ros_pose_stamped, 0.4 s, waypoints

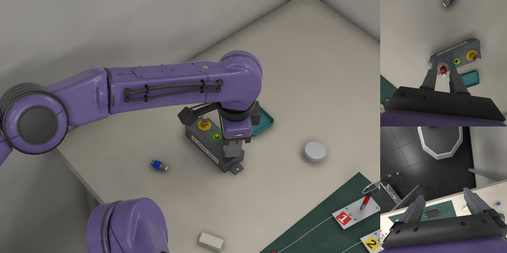R 357 -34 198, 0 0 -100, 0 100 0, 94. L 702 202 55, 9 6 -99, 44 89 9, 32. Camera 220 -324 1021, 36 49 -79, 84 -55 4
right_pose: {position: {x: 0.3570, y: -0.0339, z: 0.1979}, orientation: {x: 0.000, y: -1.000, z: 0.000, w: 0.000}}
right_gripper: {position: 0.0940}
left_pose: {position: {x: 0.7016, y: 0.2024, z: 0.0550}, orientation: {x: 0.229, y: 0.972, z: 0.040, w: 0.035}}
left_gripper: {position: 0.0319}

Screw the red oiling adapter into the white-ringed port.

right_pose: {position: {x: 0.3573, y: -0.0338, z: 0.1982}, orientation: {x: 0.000, y: -1.000, z: 0.000, w: 0.000}}
left_pose: {position: {x: 0.7007, y: 0.2019, z: 0.0543}, orientation: {x: -0.164, y: 0.986, z: 0.017, w: 0.036}}
left_gripper: {position: 0.0299}
